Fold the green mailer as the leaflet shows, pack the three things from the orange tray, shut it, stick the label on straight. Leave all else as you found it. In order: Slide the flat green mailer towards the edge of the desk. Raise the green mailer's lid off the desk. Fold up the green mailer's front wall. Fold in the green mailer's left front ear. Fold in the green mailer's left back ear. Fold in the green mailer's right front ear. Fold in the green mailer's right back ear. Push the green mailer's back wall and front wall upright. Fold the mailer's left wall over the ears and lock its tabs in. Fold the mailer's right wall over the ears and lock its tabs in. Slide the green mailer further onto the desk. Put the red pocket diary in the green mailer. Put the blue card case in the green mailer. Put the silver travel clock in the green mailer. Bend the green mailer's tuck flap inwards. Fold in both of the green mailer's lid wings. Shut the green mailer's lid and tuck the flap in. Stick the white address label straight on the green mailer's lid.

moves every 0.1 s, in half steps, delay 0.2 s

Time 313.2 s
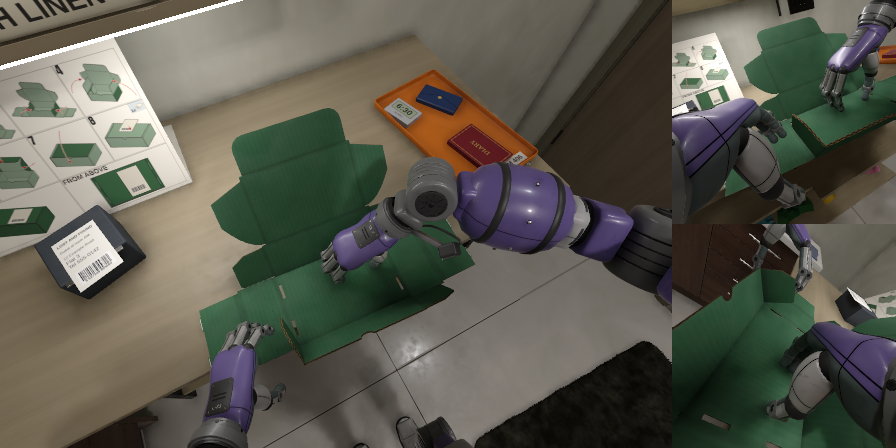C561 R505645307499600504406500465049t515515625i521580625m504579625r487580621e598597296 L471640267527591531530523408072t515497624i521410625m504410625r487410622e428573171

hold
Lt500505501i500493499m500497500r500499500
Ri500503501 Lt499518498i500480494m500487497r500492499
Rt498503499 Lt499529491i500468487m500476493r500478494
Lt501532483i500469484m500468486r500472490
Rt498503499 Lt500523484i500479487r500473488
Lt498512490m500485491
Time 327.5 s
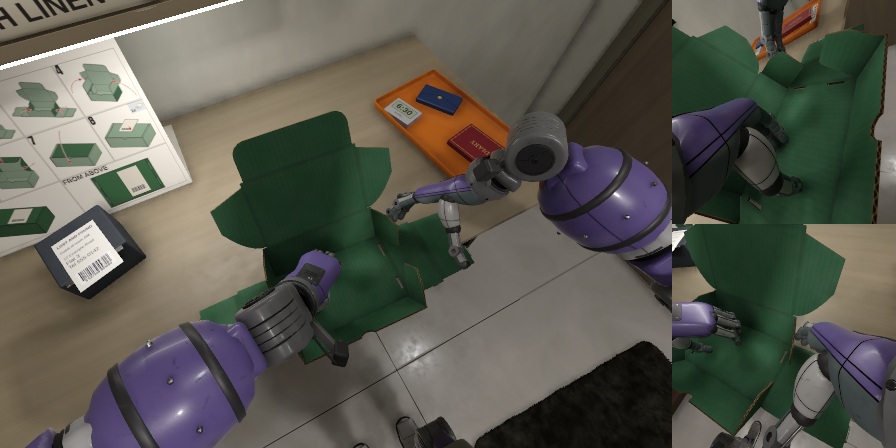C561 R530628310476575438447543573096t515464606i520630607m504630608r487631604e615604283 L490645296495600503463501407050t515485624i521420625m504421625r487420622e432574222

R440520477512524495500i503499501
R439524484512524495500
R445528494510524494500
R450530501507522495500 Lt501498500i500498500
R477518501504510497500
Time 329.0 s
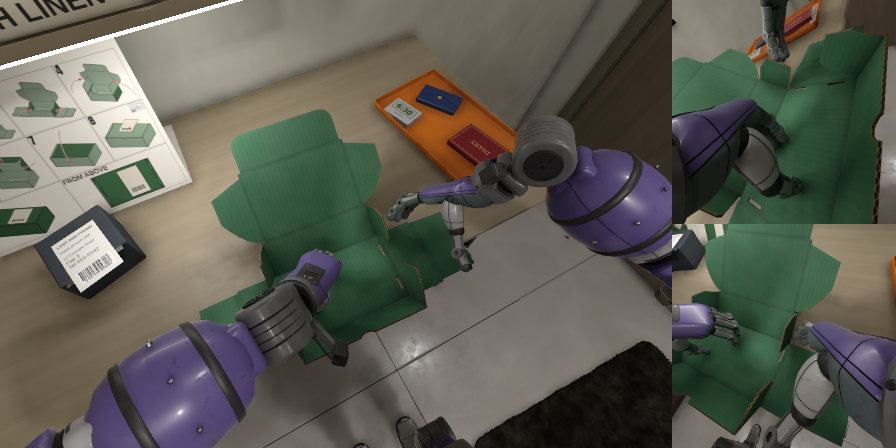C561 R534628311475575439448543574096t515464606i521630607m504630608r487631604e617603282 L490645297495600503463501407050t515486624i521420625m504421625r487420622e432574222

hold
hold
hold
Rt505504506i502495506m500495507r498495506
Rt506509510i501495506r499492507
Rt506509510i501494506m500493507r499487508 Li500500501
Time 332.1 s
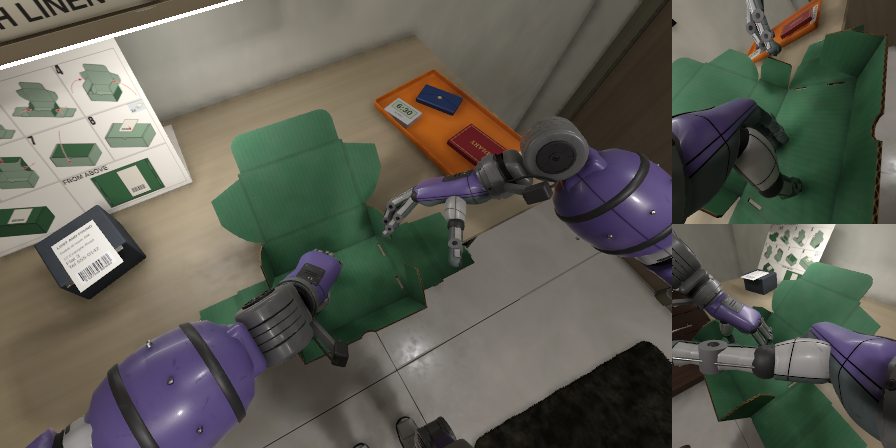C561 R529623310477585452411503546092t613494565i521601626m504601625r487597621e619603281 L490645297496600503463501407050t515486624i521421626m504421625r487420622e432574222

R481514506510478516500
R480516508510478516500
R479520509510476516500
R478520511510476516500
R476524512508476515500
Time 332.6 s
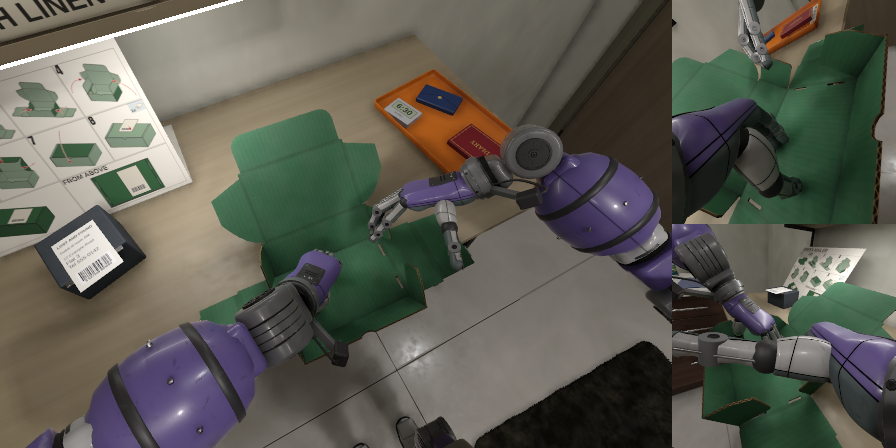C561 R525627312475586455405486526091t615495562i521601626m504601625r487597621e614606281 L490645297496600503463501407050t515486624i521421625m504421625r487420622e432574222

R477524510506476514500
R477526510505476516500 Lt502496501
R477526510505476516500
R475528509503476515500 Li500501499
R475528509503476515500
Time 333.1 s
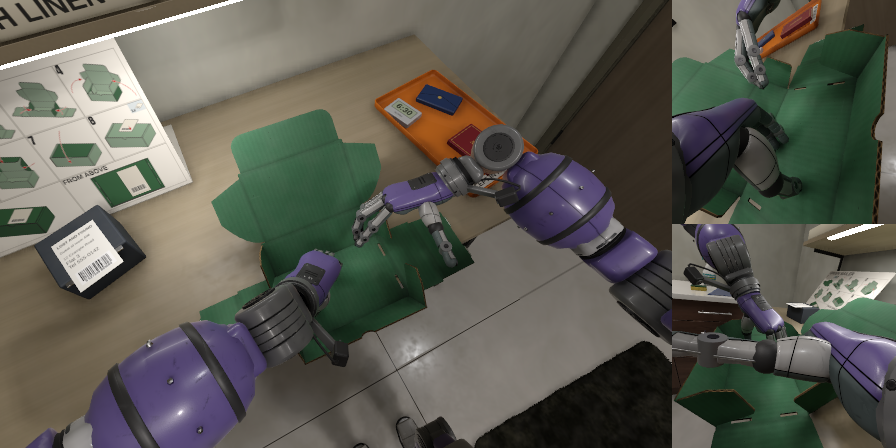C561 R519633314472584454404471504091t615495562i521601626m504601625r487597621e604608283 L490645297495600503463501407050t515486624i521421626m504421625r487420622e433574222

R477530510503478515500
R477530509504480513500 Lt502496500
R480530508503482511500 Li500499501
R488526505503490506500 Lt502497500
R496524503
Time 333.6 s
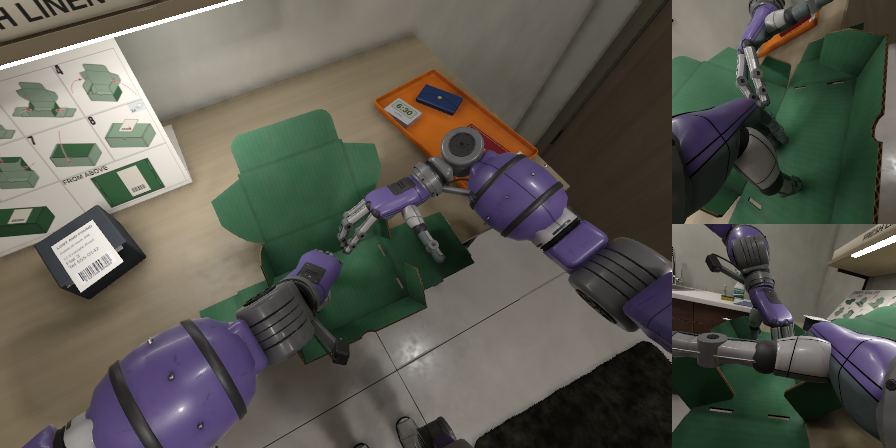C561 R513640316471582451411458484091t615495562i521601626m504601625r487597621e591607288 L490645296495600501463499407049t515485625i521422625m504421625r487420622e433574223

R502524501502500501500
R502522501505500503500
R502516496513500505500 Lt502497499i500498500
R504510493520500508500 Lt502497499
R506510489522500509500
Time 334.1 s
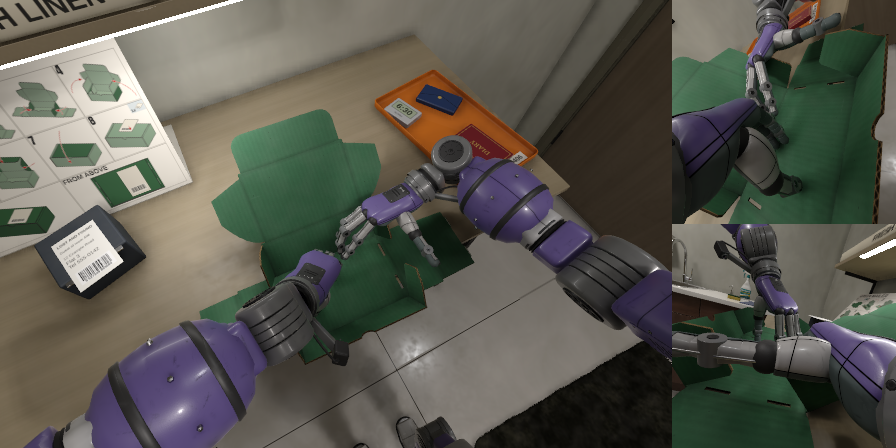C561 R512646316469583453413456479091t615495562i521601626m504601625r487597621e586606288 L490645296495600502463500407049t515485625i521422625m504421625r487420622e433574222

R506512489520500508500 Lt502497500i500497501
R505510487514500507500
R507510483509500505500
R510510481
R510510481 Lt502498500i500496500
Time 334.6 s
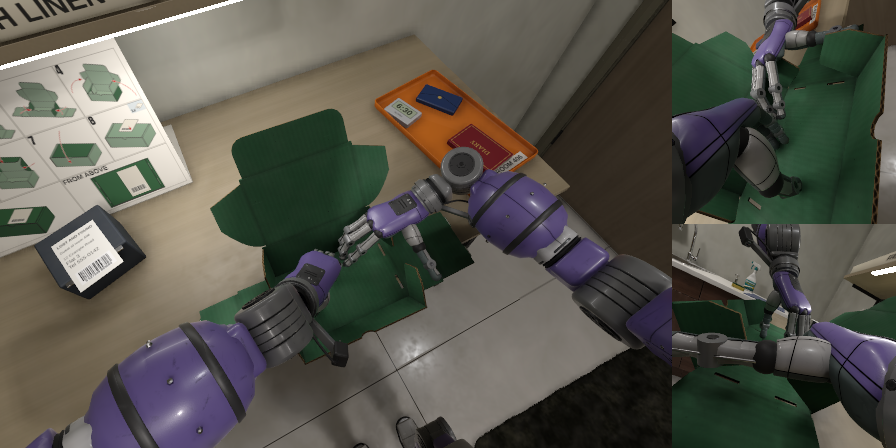C561 R513648314463587467416454471091t615495562i521601626m504601625r487597621e592610283 L490645296495600503463501407049t515485624i521422625m504421625r487420622e432574222

R508514480
R508514480
R510516481 Lt502498501i500496501
R509518482498500499500
R509520487
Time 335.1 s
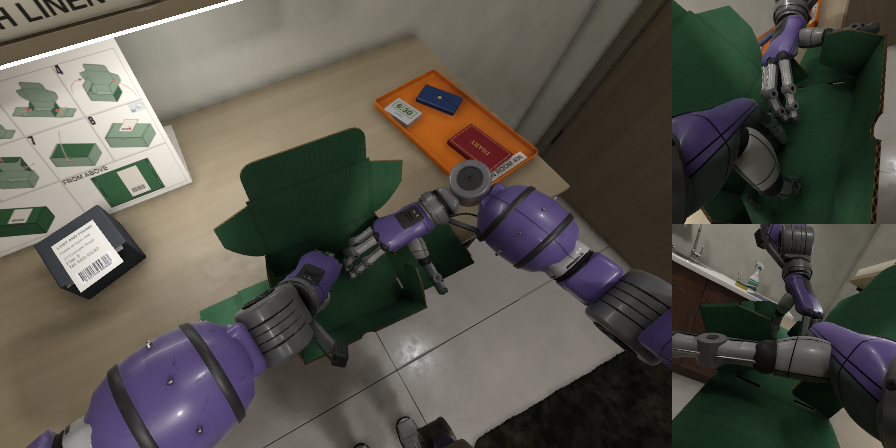C561 R515649309463588469416454470091t615495562i521601626m504601625r487597621e597613279 L490645296495600503463501407049t515485624i521421625m504421625r487420622e433574222

R507520490497500496500 Li500495500
R505520498498498490500 Lt502499500
R504520505499498488500
R503518506498498490500 Lt502500500
Rm499497501r499497501
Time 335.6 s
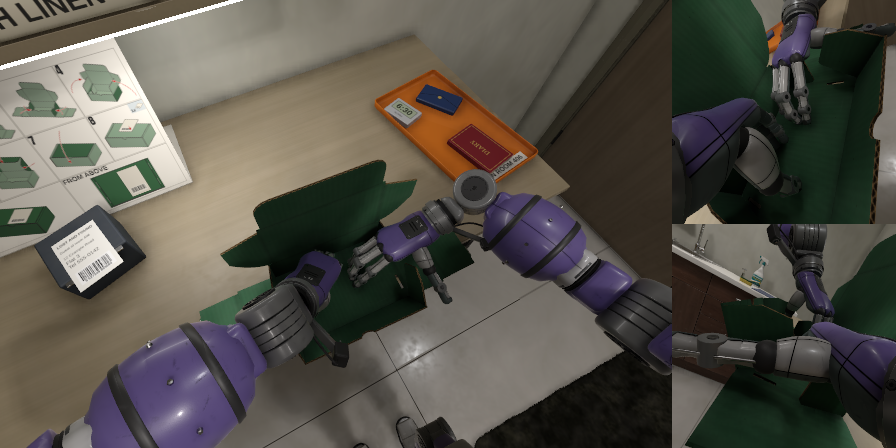C561 R517651306465589472415457469092t615494562i521601626m504602625r488597621e600614276 L490645296495600502463501407049t515484625i521420625m504421625r487420622e433574222

Ri501501499m498494501r499494501
Ri501503499m497491502r498492502 Lt502501500
Ri501501499m497489502r498490502 L501512498i501497500
Rm497487502r498488502 L508494489501494498500
L518470478504488497500t503501501e492498485
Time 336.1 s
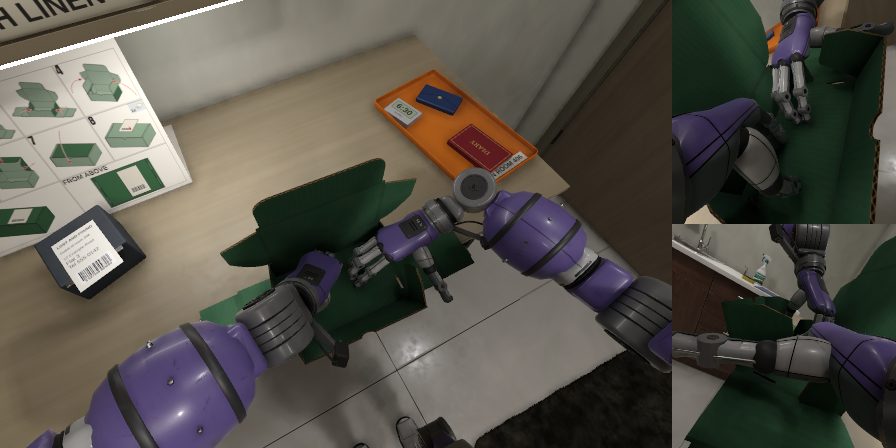C561 R517651307466590473415458467093t615494562i521603625m504603625r488598621e600614277 L490645296495600503463501407049t515485624i521420625m504421625r487420622e433574222

L527442474507480495500t501501500i500501500
L536428467510476494500t499500500i500503500
L541436456508478493500
L542452445508480493500t498500500
L538492445507482495500
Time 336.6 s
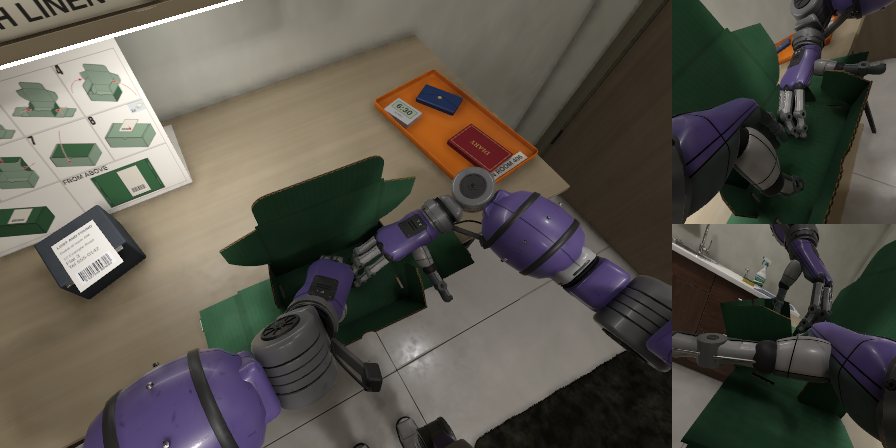C561 R517651307465589472416457467092t615494562i522602625m503601626r487596622e600614277 L497633289498600508478507403050t516485624i521419625m504421625r487420622e431574219

L533528450509484496500e515548481
L514546478509488496500e512542481
L496544507508492497500e508526484
L485524524
L487498529
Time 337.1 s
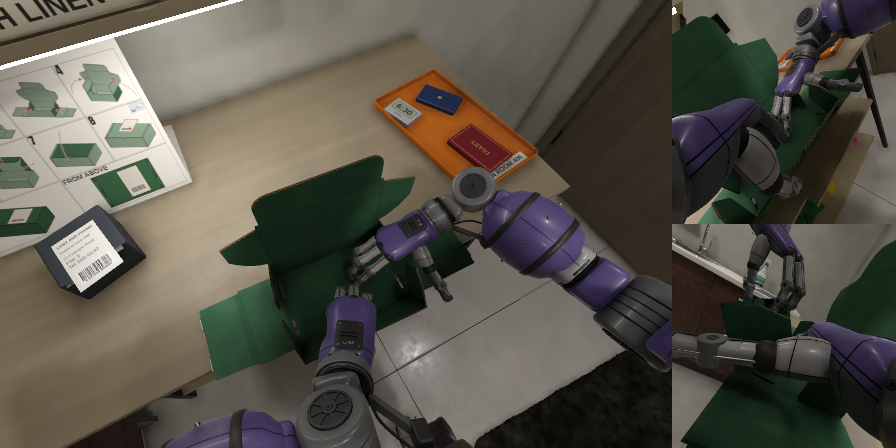C561 R517651307465589472416457467092t615494562i522602625m503601626r487596622e600614277 L504635279501599516492516402050t515486624i522420625m504421625r487420622e433583214

L487488529500500500500
L488486527
L488488527
L490494524
R504522502498504495500 L492496519
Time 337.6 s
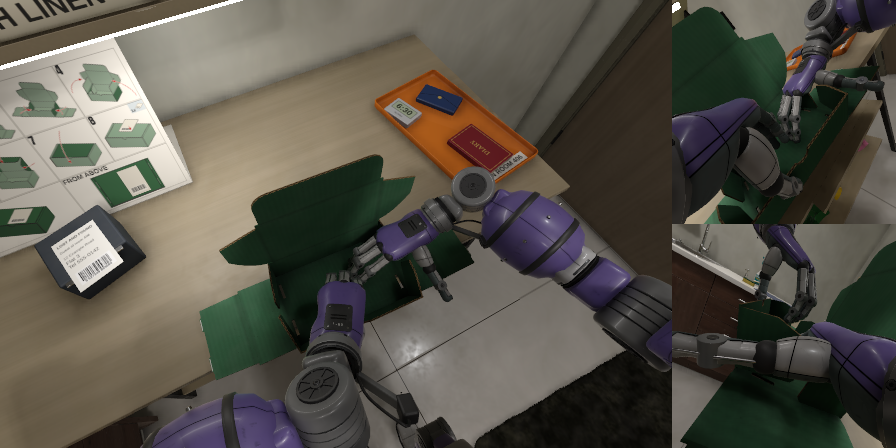C561 R517651307465589472416457467092t615494562i522602625m503600626r487596622e600613277 L501634285501598517493517402051t515487625i522420625m504421625r487420622e433582214

R503524499503504499500 L496496512
R503526495504502502500 Lt499497499
R503524495504502502500
R501524494504502502500i499499501m503502499r502503498
R501524494504502505500m505504498r504506497 L499502502t499496500
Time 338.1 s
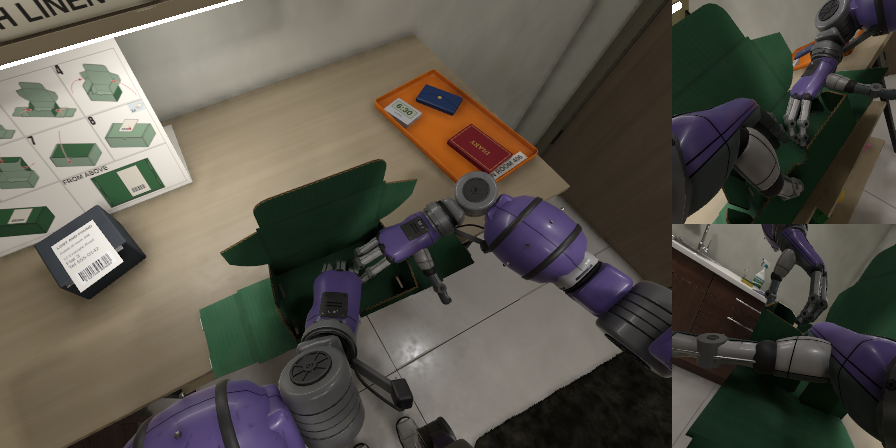C561 R516651306460588475418454466091t615494562i522602625m502600626r486594623e601614275 L500633288501598517493517402052t515488624i522420625m504421625r487420622e433581216

R502524492504502505500m507506498r505508496
R502522492502502505500r502504499 Lt499496500
R500520496500500504500i500498500m500501500r499499501
Ri501498500m497498501r497496502 Lt500497500
Rm496497501
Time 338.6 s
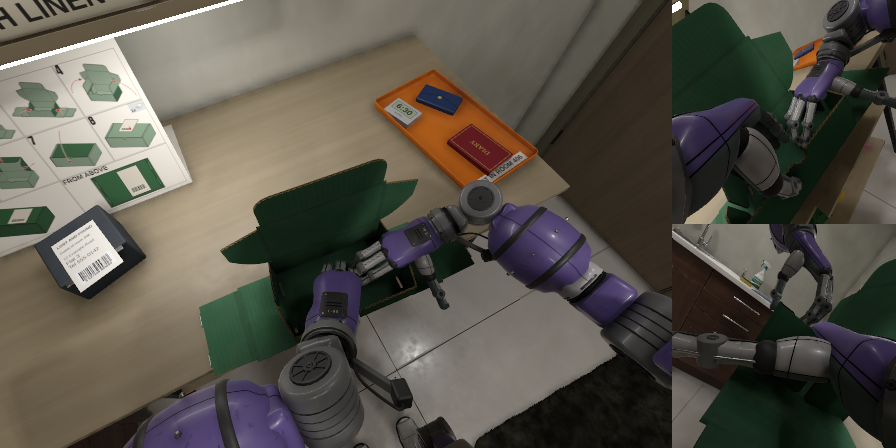C561 R516652306454587481421450465094t615494562i521602625m509605624r490601620e602616272 L500633288501598517493517402050t514486624i522420625m504421625r487420622e433581216

Ri500497501m497497501
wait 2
L501500503
Rm499498501 Lt500498500
hold
Ri499497501m499497501 Lt501499500
Rm500497500
hold
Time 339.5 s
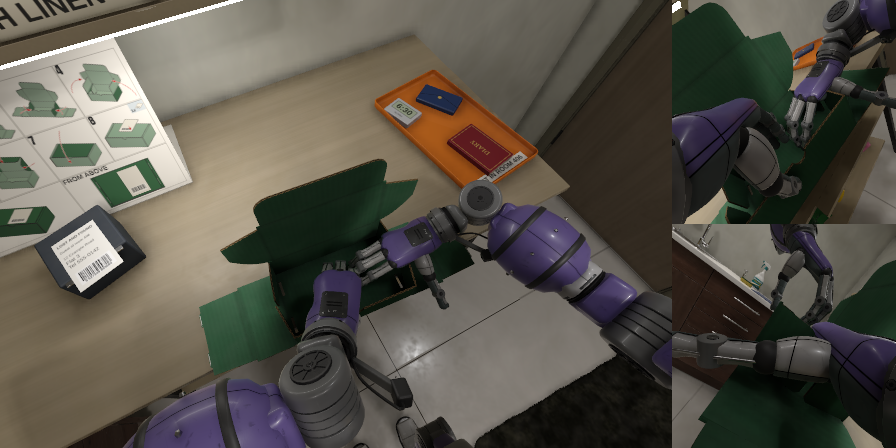C561 R516652306454587481421450464092t615494562i521601626m503601626r487597621e602616272 L500633288501598517493517402050t515485624i522420625m504421625r487420622e433581216

Ri500498501m501497499 Le503512495
Ri501498500 Le510534481
Ri501499500m501498499 Le518554469
Le525560466
Le529560466
Le535560464
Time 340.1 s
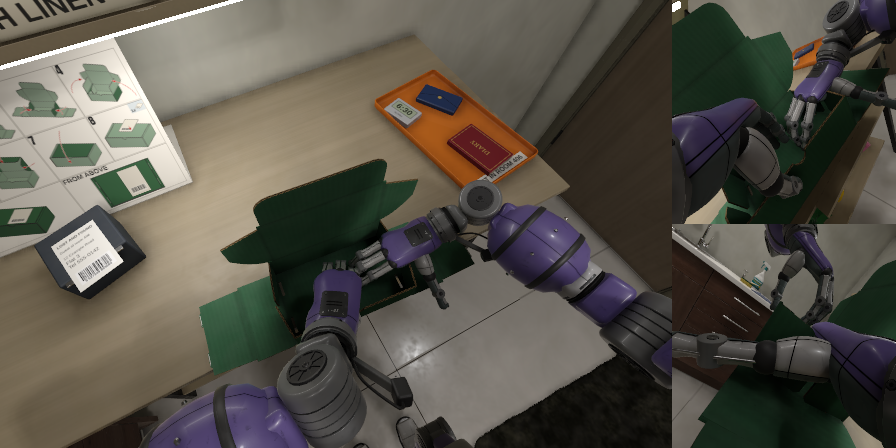C561 R516652306454587481421450464091t615494562i521601625m504600624r487597621e602616272 L500633288501599517493517402050t515485624i522420625m504421625r487420622e435587212

Ri499500500m499502502 Lt499499500e538558466
Le544558467
Rm498501502 Le551558468
Rm498501502 Le556556471
Ri501499501m499499501 Le562556472
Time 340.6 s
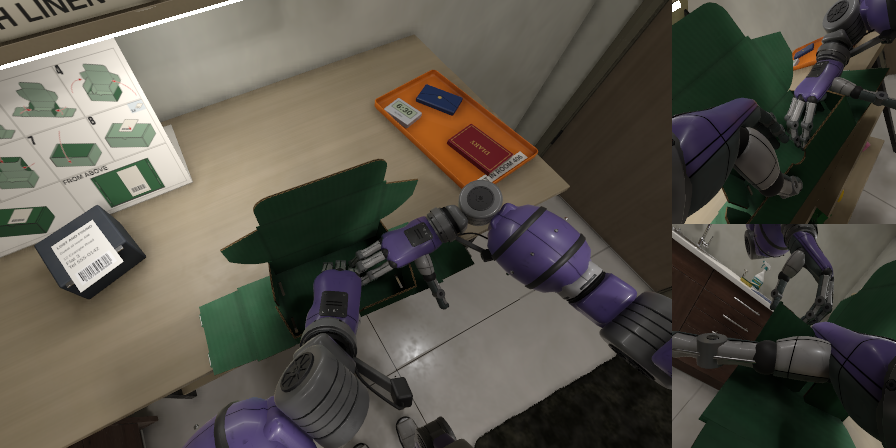C561 R516652306454587481421450464092t615494562i521602625m504602626r487597621e602616272 L500633288501599517493517402050t515485624i522420625m504421625r487420622e444602203

Ri501498501m500498500 Le555546477
hold
hold
L500496500
L501476494500502500500t500498500r500505500
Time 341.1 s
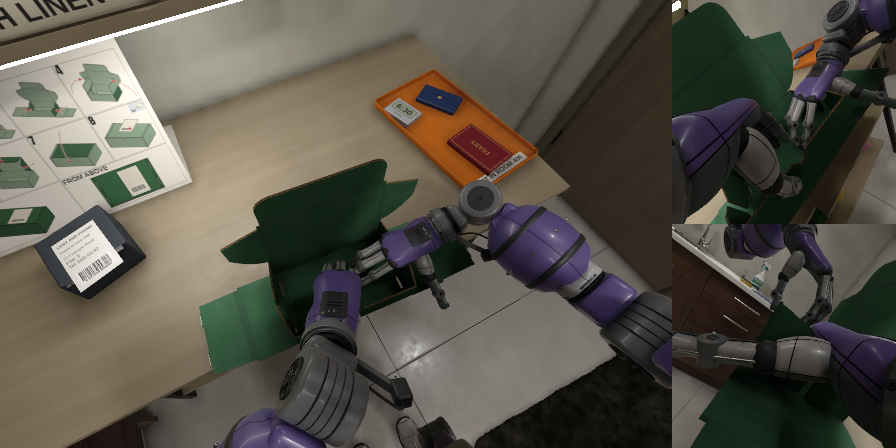C561 R516652306454587481421450464092t615494562i521601626m503602626r487597621e602616272 L500633288501599517493517402050t515485624i522420625m504421625r487420622e457614197

L500454487501506498500t500491499i499505500m500502500r500506500
L492446480504512497500t501481497i499511499m500505500r500503500
Ri500507497m502498498 L480450478505520498500t502472493i499516497m500509498
Rm503498498 L462468473509532496500t500503500i500501500m500500501
Ri500507497m503499497 L450488471511540492500t499514503i500493501m500498501
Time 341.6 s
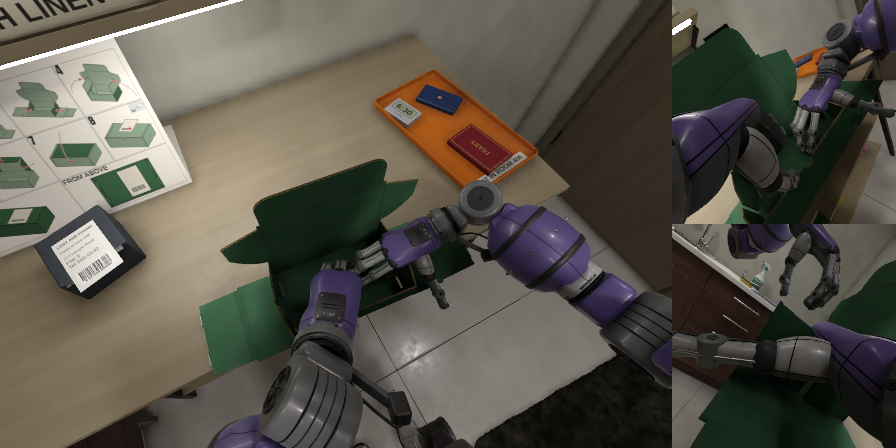C561 R516652306454587481421450464092t615494562i521601626m503602626r487597621e602616272 L499624285503598519487519403032t515473623i521428625m504424625r487425622e453612197

Ri500507498m502499499 L442502468512544490500t499519504
Ri500503499m500499500 L440504468512546490500
Ri500499501m498500502 L441506471514546491500
Ri500493502 L439506475514542491500e469428459
Ri500495502m498501502 L436506476514542491500e491468470
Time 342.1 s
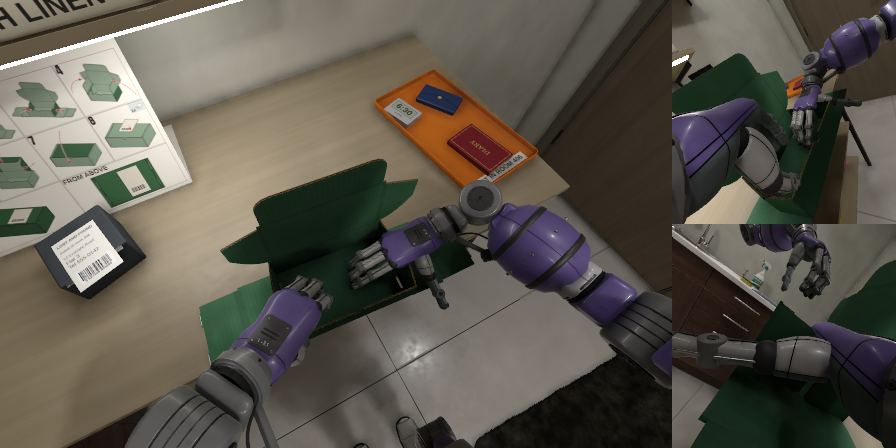C561 R516652306454587481421451464094t615494562i521608623m506600624r487597621e602616272 L486621277517595525454530416043t515482624i521424625m504424625r487424622e435591180

Ri500501500m497500502 L441506476515542490500e505500482
Ri500508497 L447510472516538486500
L453514469520528483500
Ri500501499m500498499 L460522461525510477500
Ri500494502m502497498 L466530457527494474500
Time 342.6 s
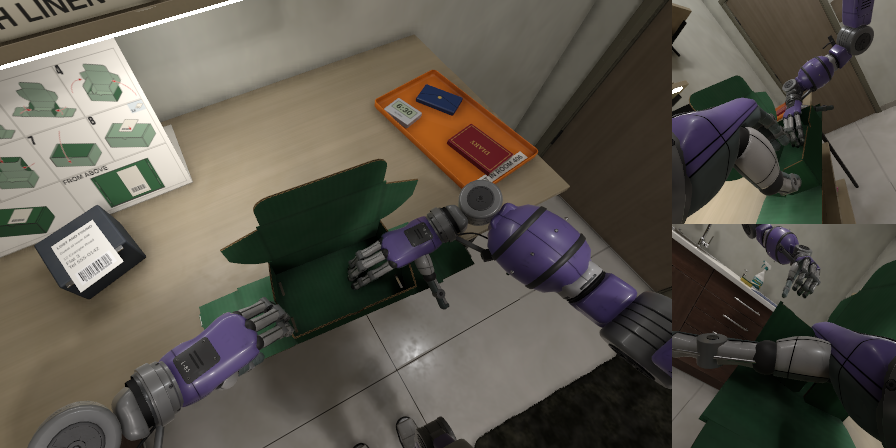C561 R516652306454587481421450464095t615494562i521606624m502602626r487597621e602616272 L472623270535589529432546442043t515482624i521424625m504424625r487424622e432583173

Rm503498498 L473536457528484472500
Rm504497498 L478538457529480470500e574566444
L485544460529474470500e601586454
Ri500498501m502499501 L493554462530470473500e616590464
Ri500497501m499501503 L502560470530468477500e622584483
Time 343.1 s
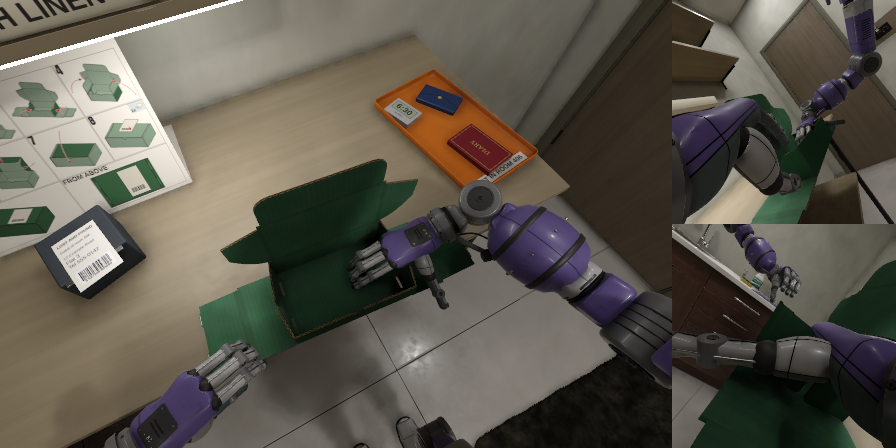C561 R516652306454587481421450464092t615494562i521602625m506600624r487597621e602616272 L464630260551567554452574453043t515482624i521424625m504424625r487424622e444593160

Ri500496501m497499503 L509572473529466479500e626580501
Ri500502499m494499503 L514568482527466483500e622570521
Ri501504498m493499502 L517572489526464484500e615562535
Rm494499501 L518572500524462488500e601552548
Ri500499500m497497499 L520570513521462491500e587542559
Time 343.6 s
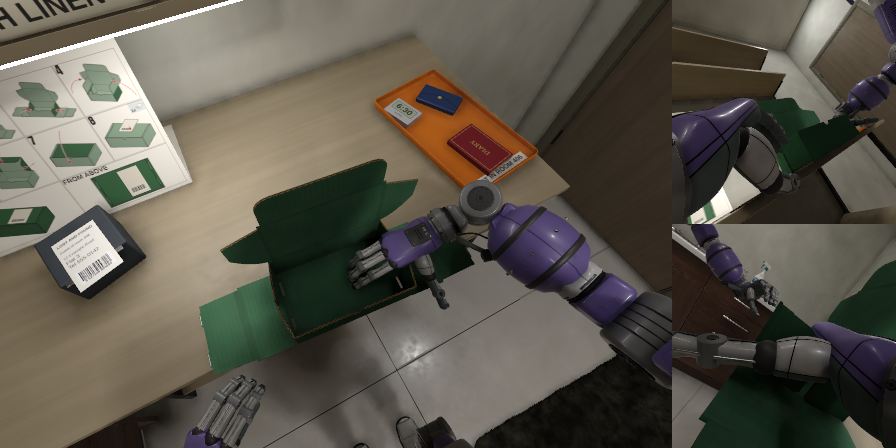C561 R516652306454587481421450464092t615494562i521602625m503602627r487597621e602616272 L465645253540540582481592465043t515482624i521424625m504424625r487424622e475614156

Rm502499498 L521568525519462494500e576534571
Ri499497501m506501497 L522568532515460497500
Rm509501497 L507546547511468497500
Ri500499501m508499498 L490520562508478497500
Rm501499501 L480488555503488499500
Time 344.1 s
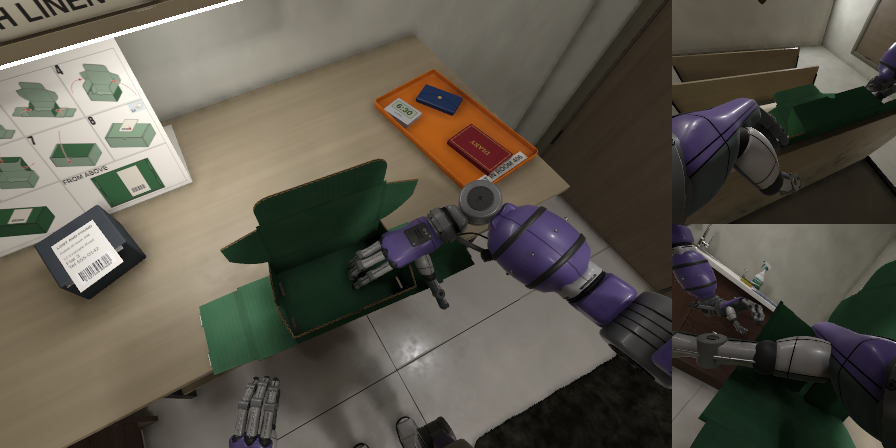C561 R516652306454587481421450464093t615494562i521602625m503603625r487597621e602616272 L469662258511521597497598479043t515482624i521424625m504424625r487424622e497625172

Ri500498501m497499502 L486462536497496501500
Ri500497501m496499502 L490448515493506501500
Rm496499501 L492442507493516501500
R499520493i501500500m496497501 L492458507495516502500r499495501
Ri501504498m495495501 L495478506r499492502
